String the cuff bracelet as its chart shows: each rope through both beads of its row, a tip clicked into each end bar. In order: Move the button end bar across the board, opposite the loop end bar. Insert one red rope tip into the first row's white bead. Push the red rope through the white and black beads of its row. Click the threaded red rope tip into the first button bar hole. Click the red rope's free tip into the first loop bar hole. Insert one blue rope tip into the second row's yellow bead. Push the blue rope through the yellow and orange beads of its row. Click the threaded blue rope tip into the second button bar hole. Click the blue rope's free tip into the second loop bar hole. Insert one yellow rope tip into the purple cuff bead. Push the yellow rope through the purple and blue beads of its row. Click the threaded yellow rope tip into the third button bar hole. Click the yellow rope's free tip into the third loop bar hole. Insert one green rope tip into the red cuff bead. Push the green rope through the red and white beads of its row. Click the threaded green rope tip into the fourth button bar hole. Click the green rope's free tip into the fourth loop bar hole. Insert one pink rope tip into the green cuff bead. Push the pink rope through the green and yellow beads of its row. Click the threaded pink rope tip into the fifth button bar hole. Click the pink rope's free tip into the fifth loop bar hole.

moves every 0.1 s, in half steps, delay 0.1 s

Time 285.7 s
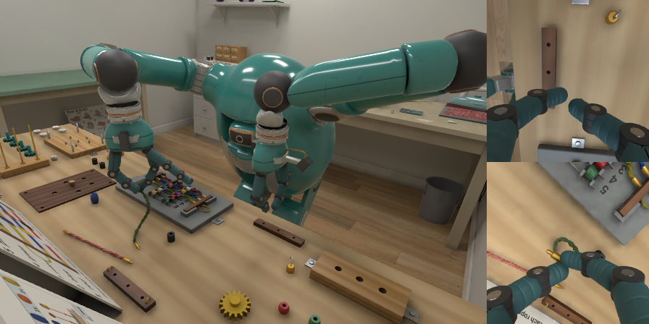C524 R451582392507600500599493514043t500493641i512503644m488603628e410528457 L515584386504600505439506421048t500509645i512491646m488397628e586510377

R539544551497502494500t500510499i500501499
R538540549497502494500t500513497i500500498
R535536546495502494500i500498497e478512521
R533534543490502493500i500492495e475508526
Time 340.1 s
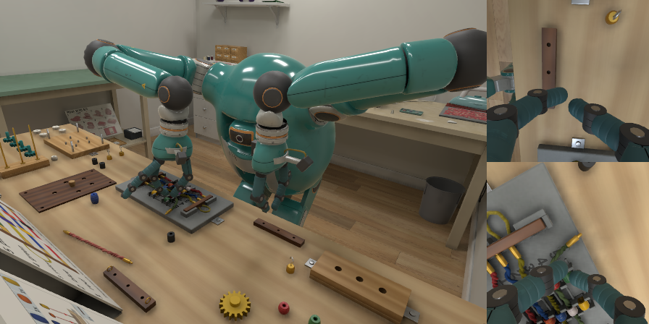C524 R460593408491599495413490452047t500491645i512603628m488508647e408525459 L515584386504600505439506421048t500509645i512491646m488397628e586509377

R509534469499526501500
R506534475500522500500
R502522487500510500500
R500516497
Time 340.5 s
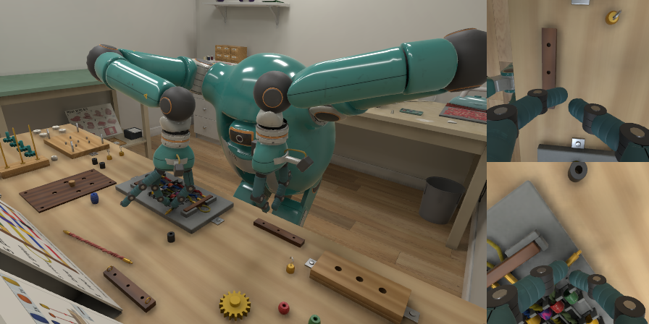C524 R461599403490599496407489464047t500491645i512603628m488508647e412528455 L515584386504600505439506421048t500509645i512491646m488397628e586509377

R500514500500502500500
hold
R500506500t500500499
Rt500500499
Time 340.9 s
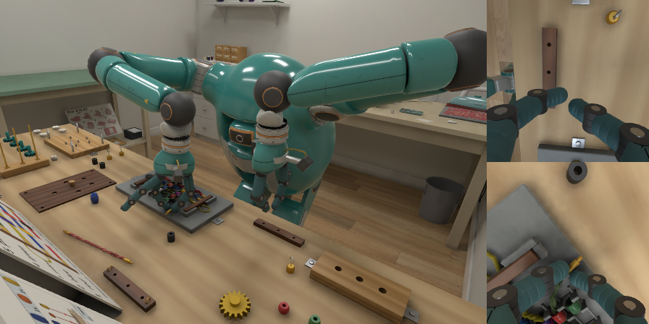C524 R461600403490599496407489466046t500493645i512603628m488508647e412529455 L515584386504600505439506421048t500509645i512491646m488397628e586509377

Rt500501498
Rt500502498
hold
Rt500503500m500498499
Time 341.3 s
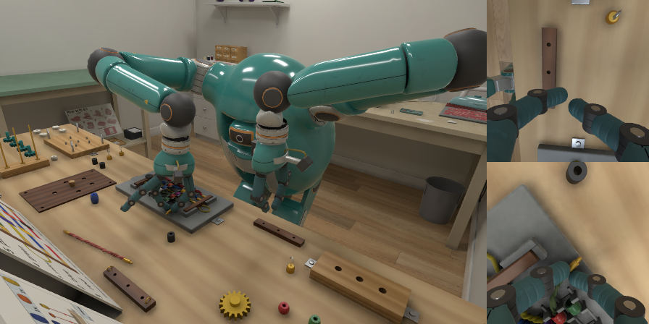C524 R461600403490599496407489466044t500494642i512603628m488508646e412529455 L515584386504600505439506421048t500509645i512491646m488397628e586509377

Rm500491494
Rt500503501m500490494
Rt500506498m500489493
Rt500509495m500487492
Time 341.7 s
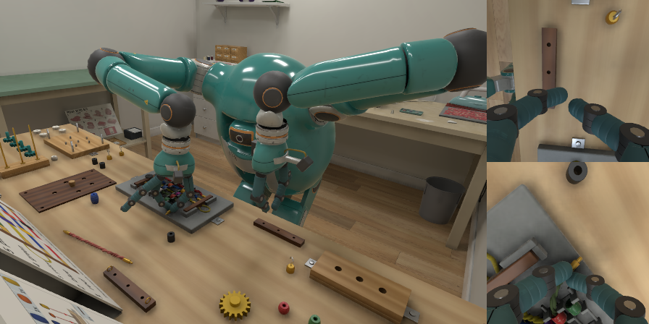C524 R461600403490599496407489466041t500496643i512603628m488505644e412529455 L515584386504600505439506421048t500509645i512491646m488397628e586509377

Rt500510493m500485491
Rm500483490
Rt500509493m500481489
Rt500510493
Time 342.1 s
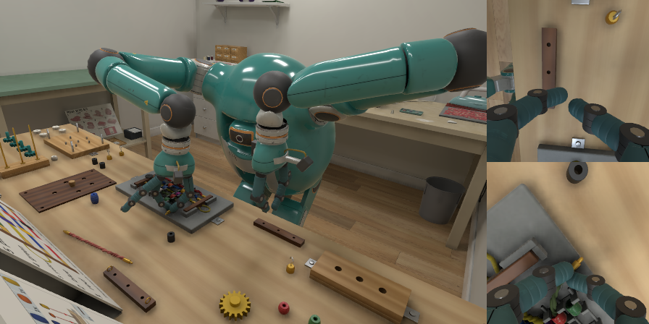C524 R461601403490599496407489466041t500496642i512603628m488505644e412530455 L515584386504600505439506421048t500509645i512491646m488397628e586509377

hold
hold
Rt500516490m500488492
Rt500519487m500487492
Rt500518487
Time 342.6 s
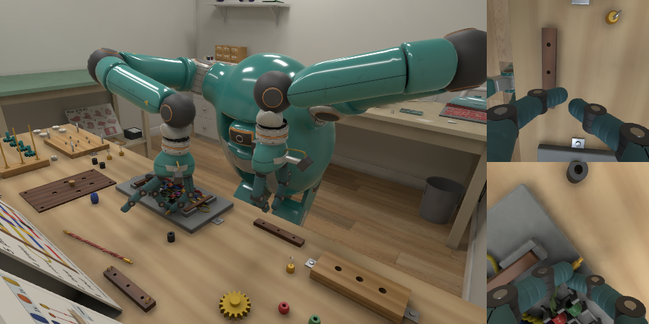C524 R461601403490599496407489465040t500497642i512603628m488506644e412530455 L515584386504600505439506421048t500509645i512491646m488397628e586509377

Rt500516488m500485491
Rm500484491
hold
hold
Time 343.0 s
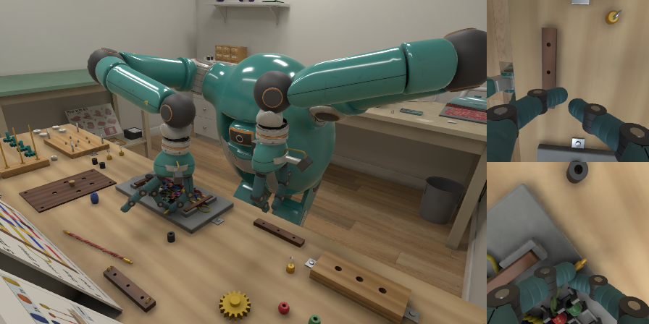C524 R461601403490599496407489465040t500498641i512603628m488507643e412530455 L515584386504600505439506421048t500509645i512491646m488397628e586509377

hold
hold
R503496503500476500500e501488501
R507492507500452500500
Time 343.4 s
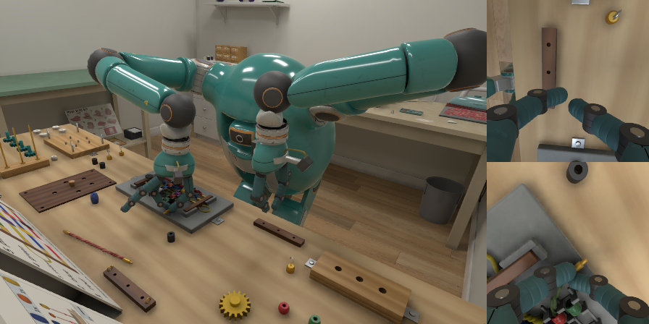C524 R461601403490599496408489463040t500498641i512603628m488507643e412529455 L515584386504600505439506421048t500509645i512491646m488397628e586509377

R508494509500444500500
R507498507500444500500
R505500509500444500500
R507500510500444500500
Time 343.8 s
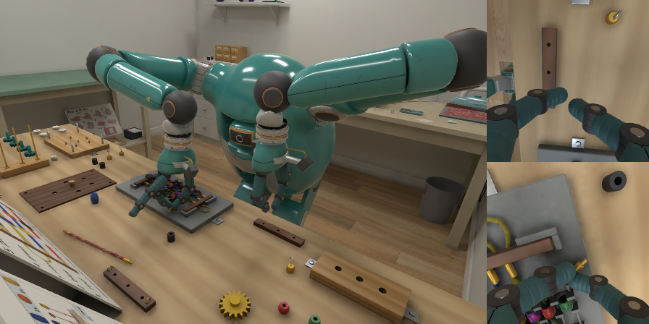C524 R463600405492599492431489429040t500498641i512603628m488507643e410529457 L515584386504600505439506421048t500509645i512491646m488397628e586509377

R505500509500444500500
R505500509500442500500
R505500509501442501500e493500507
R507500510501444501500e491500508
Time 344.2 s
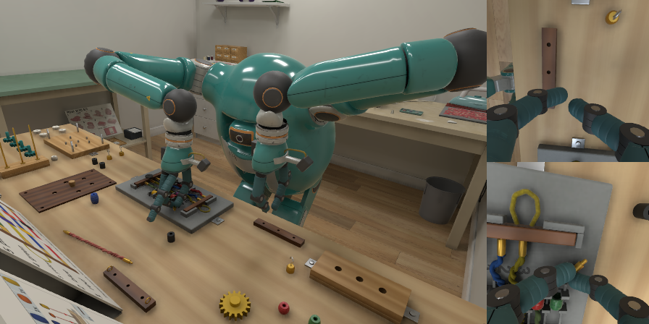C524 R464600407496599489467489406040t500498641i512603628m488507643e408530459 L515584386504600505439506421048t500509645i512491646m488397628e586510377

R505500509500444500500e490502510
R505500509500444500500e491502508
R507502510503448500500e494502505
R507500510501452499500
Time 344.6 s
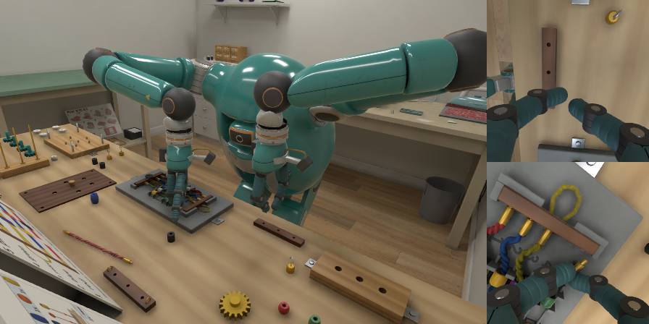C524 R466600409500599489509489401040t500498641i512603628m488507643e406530460 L515584386504600505439506421048t500509645i512491646m488397628e586509377

R508500512500464500500
R510502513500482500500
R511502512500502500500
R510502510500516500500
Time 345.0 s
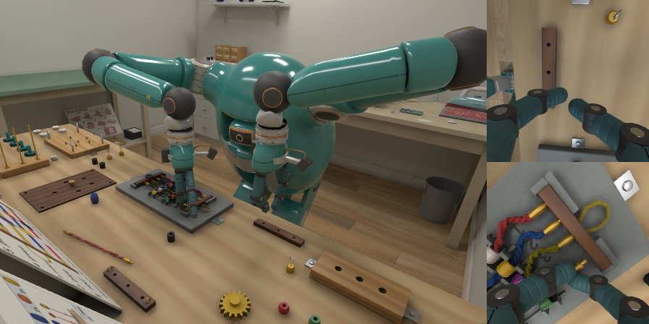C524 R468600412503599489529489405040t500498641i512603628m488507643e406531461 L515584386504600505439506421048t500509645i512491646m488397628e586509377

R507502507500514500500
R503500503
R500500500500502500500
hold
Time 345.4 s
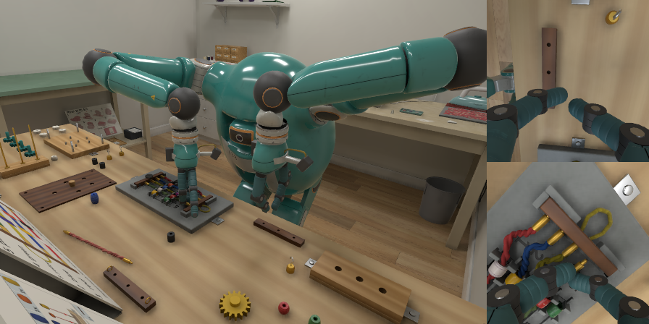C524 R469600413502599489522489403040t500498641i512603628m488507643e406530460 L515584386504600505439506421048t500509645i512491646m488397628e586509377

R500500500501500501500
R501500499505498506500
R504500496508496509500
R506500495
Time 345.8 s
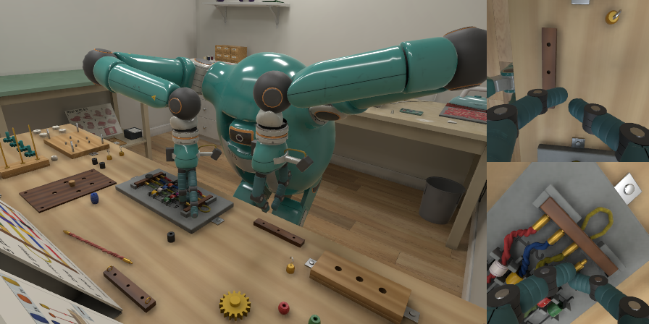C524 R469600413499600492523492403040t500498641i512603628m488507643e409530458 L515584386504600505439506421048t500509645i512491646m488397628e586509377

R504500496
R503500497500500500500
R504498496
R504500496
